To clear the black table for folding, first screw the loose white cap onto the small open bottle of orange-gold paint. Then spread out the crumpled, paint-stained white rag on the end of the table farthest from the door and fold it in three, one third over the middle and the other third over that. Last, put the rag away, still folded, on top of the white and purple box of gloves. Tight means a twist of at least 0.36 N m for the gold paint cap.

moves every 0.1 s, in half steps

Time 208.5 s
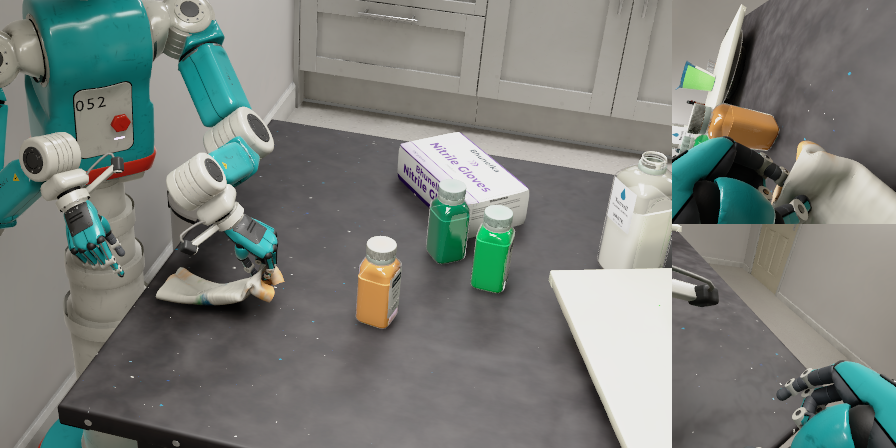C533 R436696528550586509517500401024t510507582i510554583m504529549r494527543l486526539e377699561 L481706537507598520405500532000t510475581i511463581m505471544r494472539l486474536e470682589

L481444510498504499500e552426491
L478430515500504500500e558396490
L480430522502502501500e541392492
L478428521502502499500e520406495
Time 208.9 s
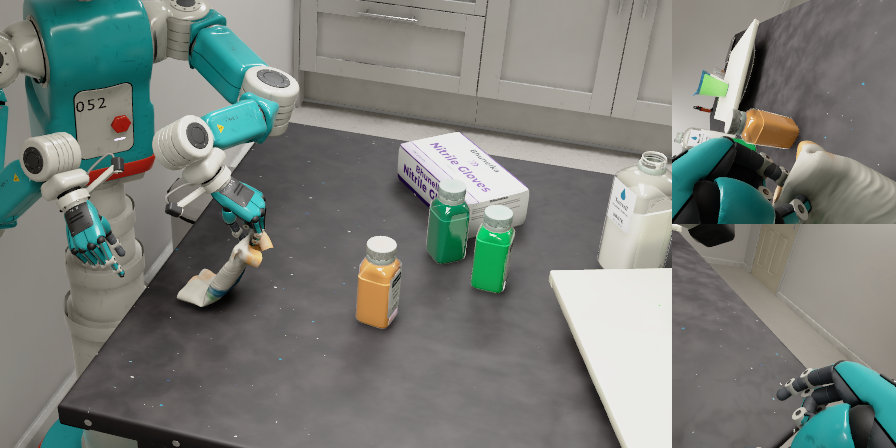C533 R436696528550586509517500401024t510507582i510554583m504529549r494527543l486526539e377699560 L477691540508598519406501534000t510475581i511463581m505471544r494472539l486474536e480664587

L480426522502504499500e512414501
L486428529504506501500e511422507
Re502498499 L500434539504508499500e519430523
L522446551502512499500e530434543
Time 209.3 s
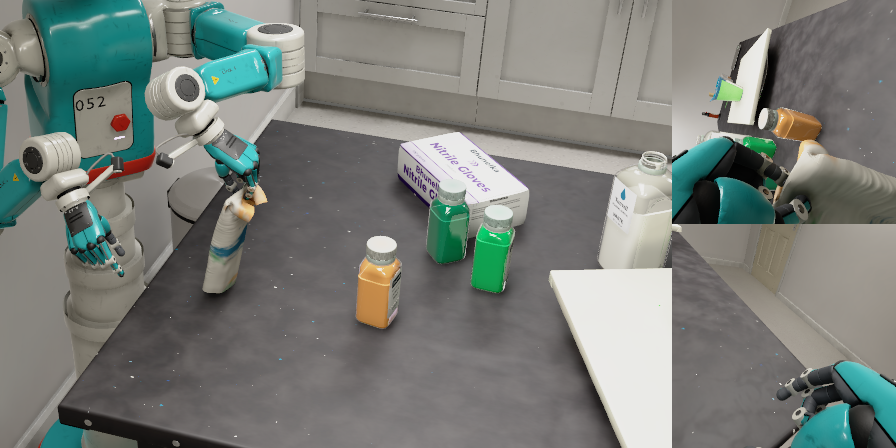C533 R436696528550586509517500401024t510507582i510554583m504529549r494527543l486526539e377698561 L476677547511597521408502539000t510475581i511463581m505471544r494472539l486474536e484647590

L540458562503514497500e540444562
L550470569505516497500e540452575
L554478570505516497500e537460582
L556482570505514497500e532472585
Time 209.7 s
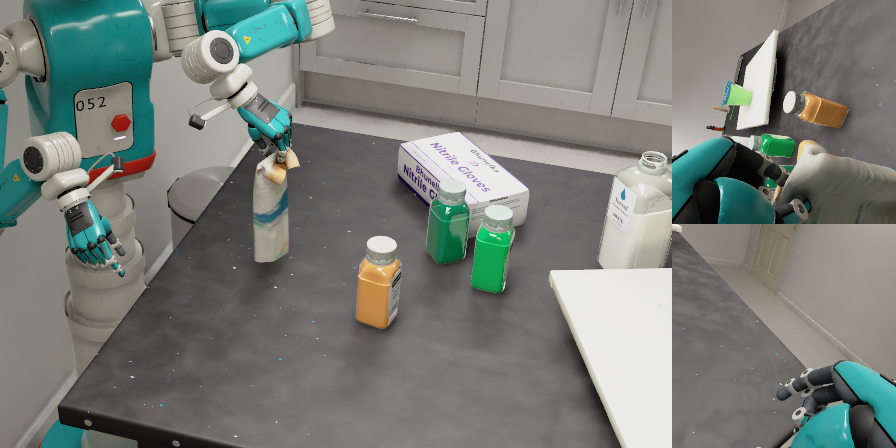C533 R436696528550586509517500401024t510507582i510554583m504529549r494527543l486526539e377699561 L487671560515596522413502549000t510475581i511463581m505471544r494472539l486474536e493636605

L557484568503514497500e529492586
L557484568503514497500
L557482568505516497500
L557482568505516497500
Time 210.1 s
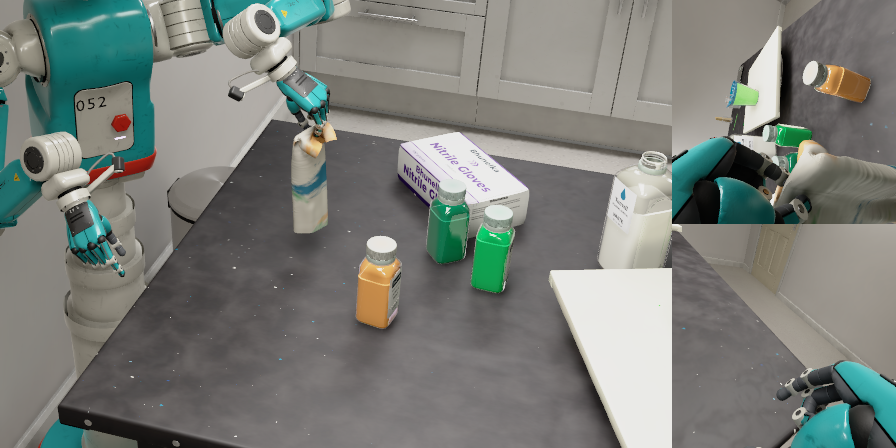C533 R437696528550586509517500401024t510507582i510554583m504529549r494527543l486526539e377699561 L500668575519595523419502559000t510475581i511463581m505471544r494472539l486474536e498637624

L555482568505514497500
L555482568503514497500
L557484567503514495500
L557486568505516495500
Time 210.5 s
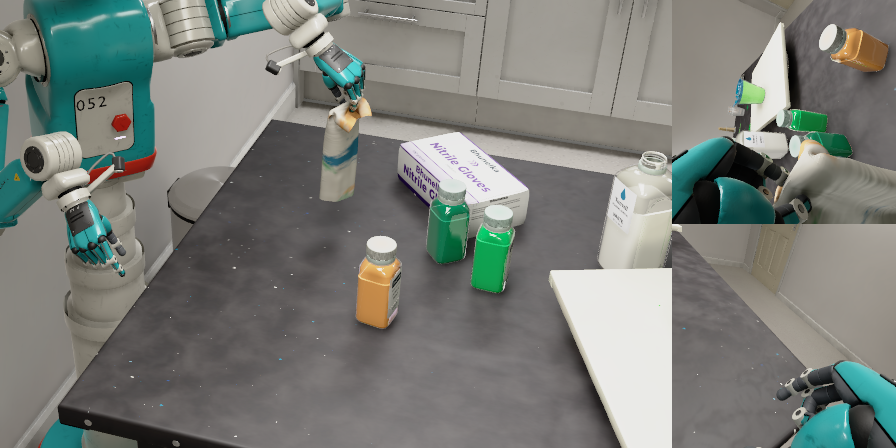C533 R437696528550586508517500401024t510507582i510554583m504529549r494527543l486526539e377699561 L512665588524594523426503567000t510475581i511462581m505471544r494472539l486474536e499644642

L554486570505516495500
L551488567505514497500
L548490562505514497500
L546492560503514497500
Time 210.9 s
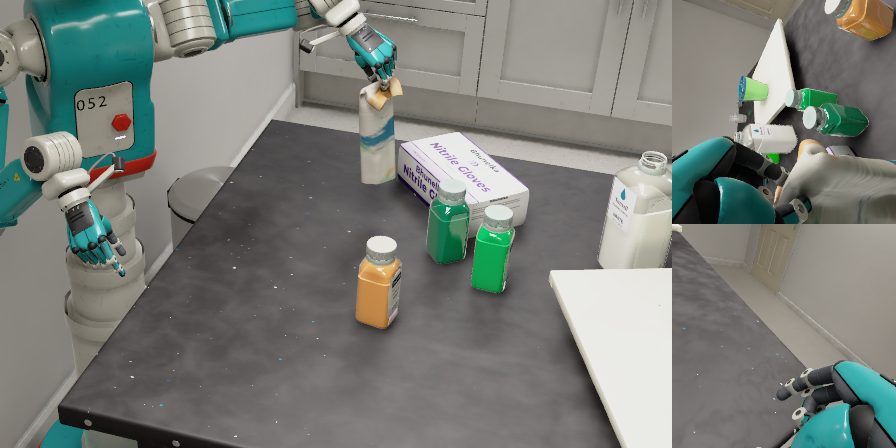C533 R437696528550586508517500401024t510507582i510554583m504529549r494527543l486526539e377699561 L524663602528593523433502575000t510475581i511462581m505471544r494472539l486474536e495653654

L544492561503514495500
L544494561505514495500
L542494561505514497500
L542494561505514497500e492520508
